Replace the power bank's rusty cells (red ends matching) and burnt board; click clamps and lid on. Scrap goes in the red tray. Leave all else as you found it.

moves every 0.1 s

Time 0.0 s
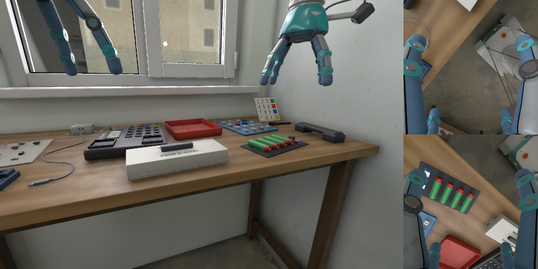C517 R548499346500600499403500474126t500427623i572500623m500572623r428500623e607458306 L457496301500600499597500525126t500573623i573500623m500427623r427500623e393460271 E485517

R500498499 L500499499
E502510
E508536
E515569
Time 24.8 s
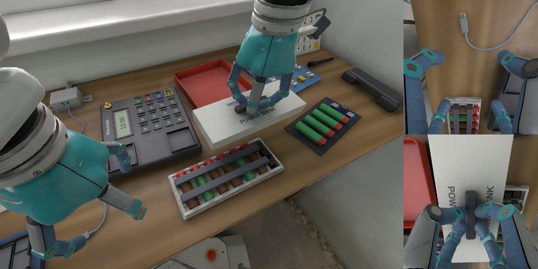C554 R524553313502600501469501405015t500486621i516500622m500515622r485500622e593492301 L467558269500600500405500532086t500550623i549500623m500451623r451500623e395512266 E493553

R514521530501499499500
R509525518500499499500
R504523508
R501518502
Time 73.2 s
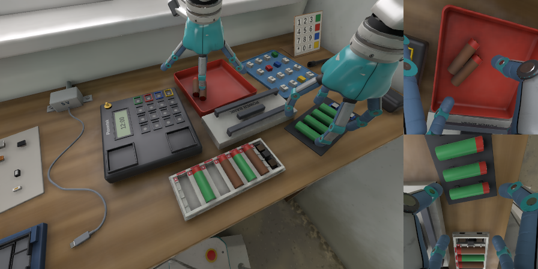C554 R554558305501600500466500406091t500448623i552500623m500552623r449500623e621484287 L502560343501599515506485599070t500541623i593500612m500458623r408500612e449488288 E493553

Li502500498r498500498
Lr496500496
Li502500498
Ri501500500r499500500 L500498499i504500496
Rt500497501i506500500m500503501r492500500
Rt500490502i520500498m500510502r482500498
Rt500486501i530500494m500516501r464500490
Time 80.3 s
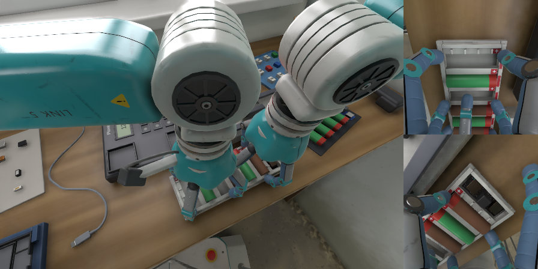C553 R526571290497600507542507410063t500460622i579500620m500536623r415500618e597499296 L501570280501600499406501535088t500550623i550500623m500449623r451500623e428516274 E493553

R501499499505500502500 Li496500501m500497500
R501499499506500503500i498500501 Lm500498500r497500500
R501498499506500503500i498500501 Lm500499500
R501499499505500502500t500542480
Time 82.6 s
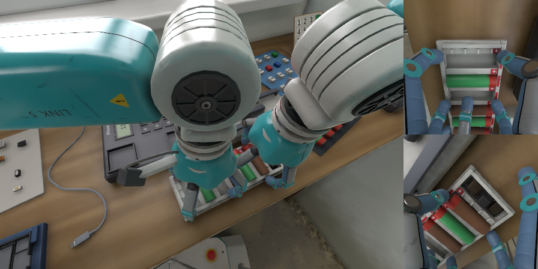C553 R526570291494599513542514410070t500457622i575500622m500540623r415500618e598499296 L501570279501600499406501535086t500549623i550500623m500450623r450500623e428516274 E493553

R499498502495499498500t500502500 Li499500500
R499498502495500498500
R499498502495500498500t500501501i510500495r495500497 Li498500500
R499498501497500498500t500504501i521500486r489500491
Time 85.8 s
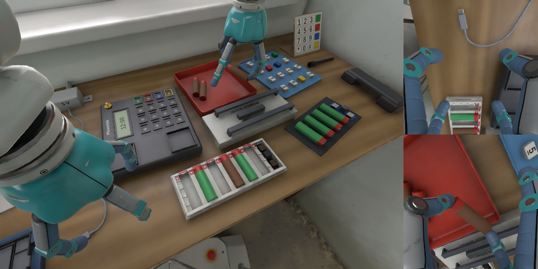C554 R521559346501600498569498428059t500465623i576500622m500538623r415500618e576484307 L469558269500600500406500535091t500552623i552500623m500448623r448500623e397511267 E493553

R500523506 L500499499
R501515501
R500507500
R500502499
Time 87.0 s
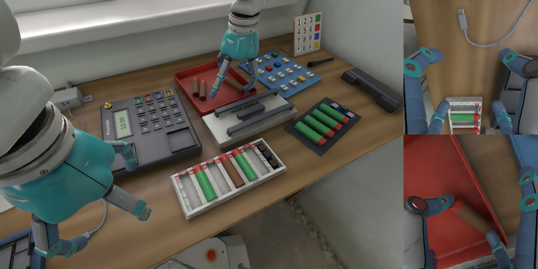C554 R521570349501600498571498429061t500465623i576500622m500539623r415500618e572489306 L469558269500600500406500535091t500552623i552500623m500448623r448500623e397511267 E493553

Rt500498500m500502500
Rt500497500m500503500
Rt500497500m500503500
Rt500496500i504500498m500502500r498500499
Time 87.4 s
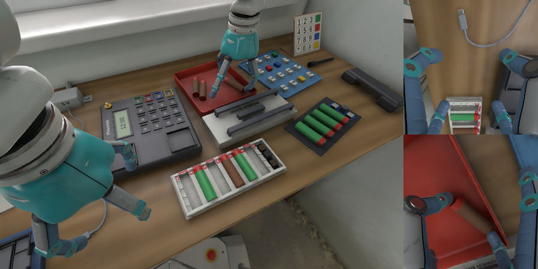C554 R521570349501600498571498429066t500462623i576500622m500541623r415500618e572490306 L469558269500600500406500535091t500552623i552500623m500448623r448500623e397511267 E493553

Ri511500494m500501500r495500496
Ri512500493r493500494
R500496499i511500493r494500496
R500492499t500499500i508500494
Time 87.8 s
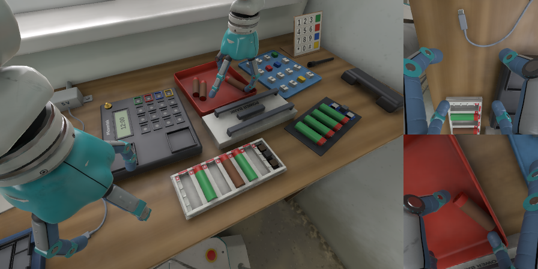C554 R521569349501600498571498429070t500459623i587500616m500542623r413500616e572489306 L469558269500600500406500535091t500552623i552500623m500448623r448500623e397511267 E493553

R500484499i508500494r491500493
R501477497i507500494
R503475487500502500500
R505476476500504500500t500504500m500496500
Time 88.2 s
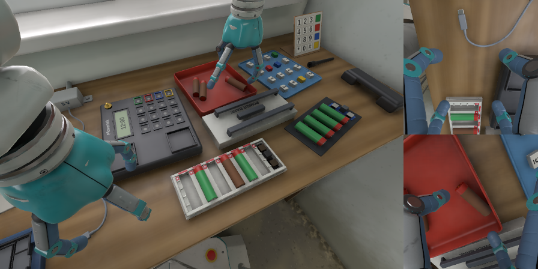C554 R521561346501600499570498429070t500458623i594500610m500542623r405500610e577485307 L469558269500600500406500535091t500552623i552500623m500448623r448500623e397511267 E493553

R507482462501507500500t500512500m500488500
R508488451501509500500t500512500m500488500e533492496
R510495445500510501500t500512500m500488500e531496494
R511498444500510501500t500513500m500488500
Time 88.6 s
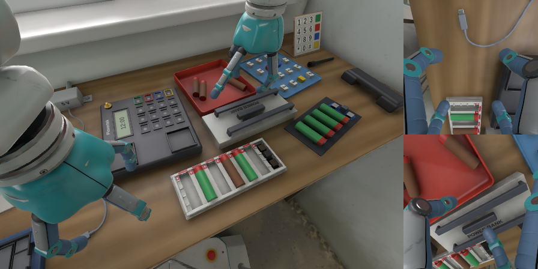C554 R525556328501600500561500421047t500470623i593500611m500531623r404500609e590482305 L469558269500600500406500535091t500552623i552500623m500448623r448500623e397511267 E493553

R510499443500509501500t500512500m500488500
R510500443500509500500t500502499m500497499
R509507447500510500500t500505498i501500499m500491497r502500502
R508514454500509501500t500501500i503500497m500497500r500500499
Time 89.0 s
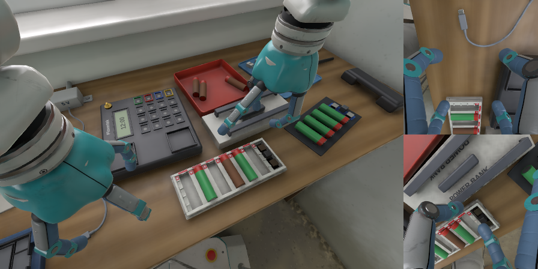C554 R529557307500600501551501414030t500479623i593500611m500523623r404500609e599485301 L469558269500600500406500535091t500552623i552500623m500448623r448500623e397511267 E493553

R506516466499507501500t500505499i502500498m500494499r501500500
R504514478499505500500t500504499i500500499m500495499r503500502
R501508489t500501501i504500497m500499501r498500498
Rt500501500m500498500r497500497
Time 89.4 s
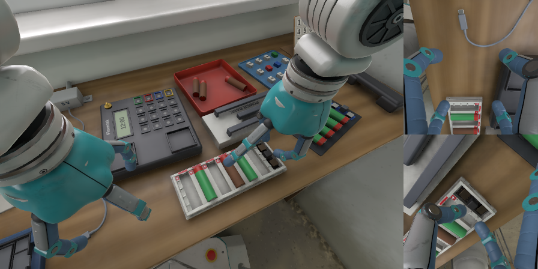C554 R531563294500600500542500409019t500484622i591500613m500516622r409500613e601490298 L469558269500600500406500535091t500552623i552500623m500448623r448500623e397511267 E493553

R500499500t500498501m500502501r495500495
Rr497500497
Ri503500497m500501501
hold
R501501500
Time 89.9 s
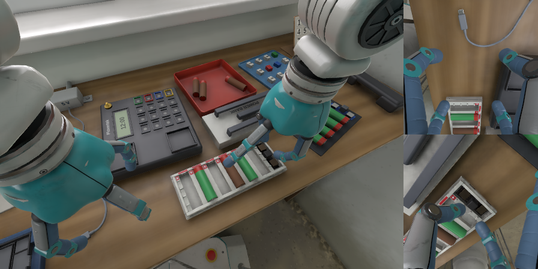C554 R531564294500600500542500409023t500482623i594500610m500518623r409500613e601490298 L469558269500600500406500535091t500552623i552500623m500448623r448500623e397511267 E493553

R502504500
R502509499i502500498
R502512500
R501512500
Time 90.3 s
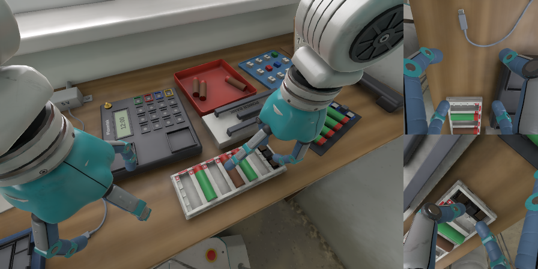C554 R532567294500600500542500409022t500482623i594500611m500518623r409500613e601492298 L469558269500600500406500535091t500552623i552500623m500448623r448500623e397511267 E493553

R500509499
R500505499
hold
Ri502500498
Rt500504500i503500498m500495500r495500496
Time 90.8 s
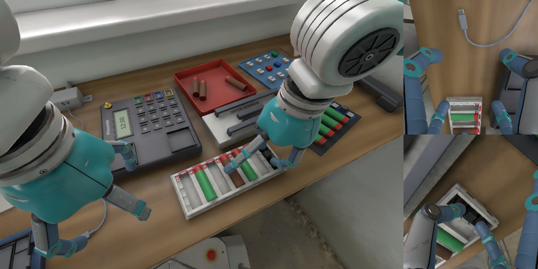C553 R532570294500600500542500409022t500482623i594500611m500517623r409500613e601494297 L469558269500600500406500535091t500552623i552500623m500448623r448500623e397511267 E493553

Rt500505500
R500500500m500495500
Rt500505500m500494500
R500500499t500505500m500495500
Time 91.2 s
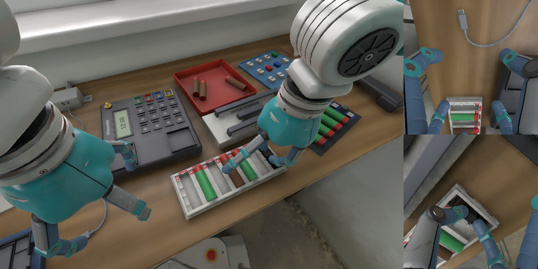C553 R532570294500600500542500409012t500487623i596500609m500512623r404500609e601494297 L469558269500600500406500535091t500552623i552500623m500448623r448500623e397511267 E493553

Rt500499500m500495500
Rt500502498m500495497
Rt500506496i496500504m500490494r502500502
Rt500509495i495500504m500489493r505500505
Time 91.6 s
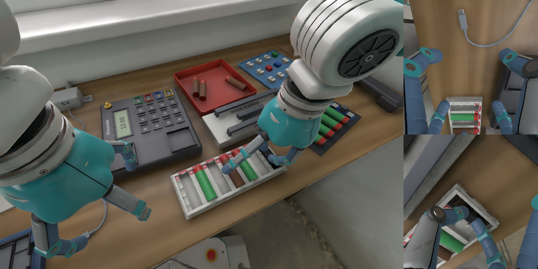C553 R532571294500600500542500409009t500488623i595500610m500510623r405500610e601494297 L469558269500600500406500535091t500552623i552500623m500448623r448500623e397511267 E493553

Rt500508496i495500504m500490494r507500505
Rt500508496i495500504r506500505
Ri495500504r505500504
Ri495500504r506500504
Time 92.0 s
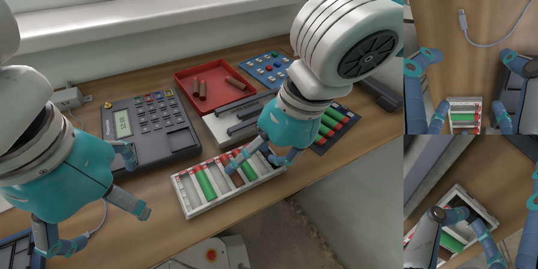C554 R532571294500600500542500409008t500488622i590500614m500510623r411500614e601494297 L469558269500600500406500535091t500552623i552500623m500448623r448500623e397511267 E493553

Ri494500504r505500503
R500496500i495500504m500489494
R501493500r506500504
R500487500501501500500i496500502
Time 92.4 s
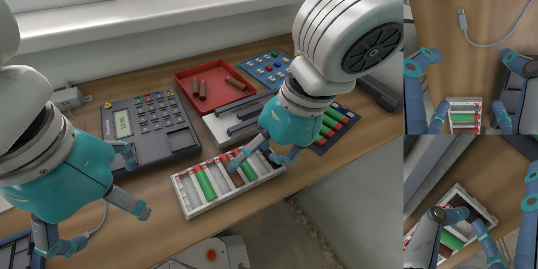C554 R532569294500600500542500409008t500488622i584500618m500510623r415500617e601493297 L469558269500600500406500535091t500552623i552500623m500448623r448500623e397511267 E493553

R499480501501502500500i498500501r506500503
R497473507500507500500r503500501
R494470516499514500500i498500501
R490473529500523500500r503500501
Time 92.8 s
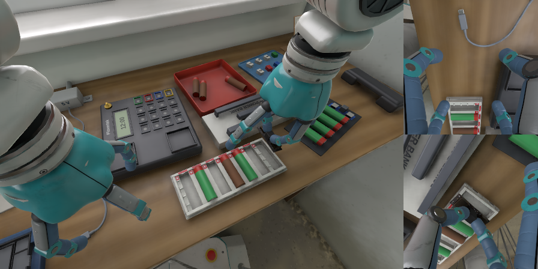C553 R530558299500600500528500404008t500488622i581500620m500510623r420500620e601488299 L469558269500600500406500535091t500552623i552500623m500448623r448500623e397511267 E493553

R486480540500530500500r504500502
R483489546500533500500
R481496549500534500500i498500501
R481498551500534500500
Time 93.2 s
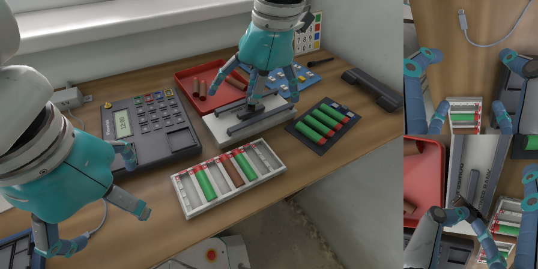C554 R523554320500600500479500402008t500488622i579500620m500510623r424500622e593487303 L469558269500600500406500535091t500552623i552500623m500448623r448500623e397511267 E493553

R481499551500534500500
R481499551501535500500
R482499551501535500500
R483500550501534500500
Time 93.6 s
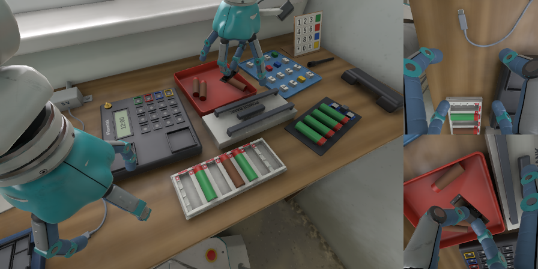C554 R514555342500600499434500425008t500488622i578500621m500510623r424500622e578488306 L469558269500600500406500535091t500552623i552500623m500448623r448500623e397511267 E493553

R483503547501532500500
R486508538501527500500
R490513530501522500500
R494517522501516500500
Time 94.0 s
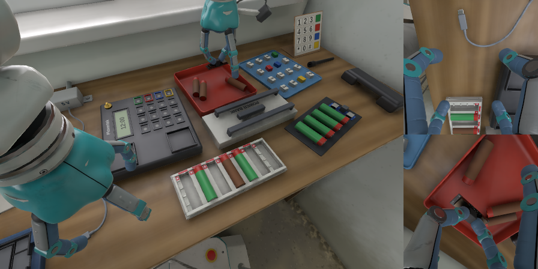C554 R509559357500600499411499455008t500488622i578500621m500510623r424500622e558488305 L469558269500600500406500535091t500552623i552500623m500448623r448500623e397511267 E493553

R496521513501510500500
R499521505
R501515502501501499500
R501508500
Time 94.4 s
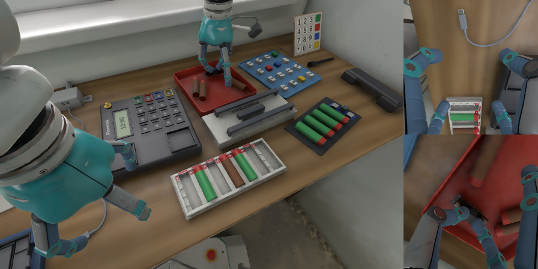C554 R508567360500600499408500460008t500488622i578500621m500510623r424500622e542489300 L469558269500600500406500535091t500552623i552500623m500448623r448500623e397511267 E493553

R500502499
hold
hold
hold
Rt500506497i499500500m500491495
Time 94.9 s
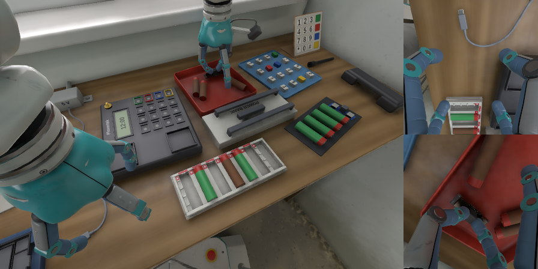C554 R508568360500600500408500460008t500488622i578500621m500510623r424500622e539489299 L469558269500600500406500535091t500552623i552500623m500448623r448500623e397511267 E493553

Rt500506498m500492496e496499498
Rt500505498r499500500
Rm500493497r498500499
Ri501500499r497500499
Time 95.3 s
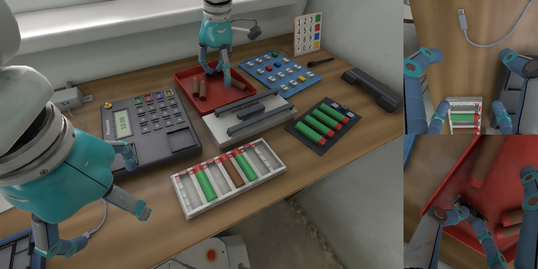C554 R508568360500600500408500460009t500488623i577500621m500510623r423500622e538489299 L469558269500600500406500535091t500552623i552500623m500448623r448500623e397511267 E493553

R501499499i502500499r497500498
Ri503500499m500493496r497500498
R501500498t500504498i503500499 L501498499
R501501498i502500499r498500499e498502498 L503498500
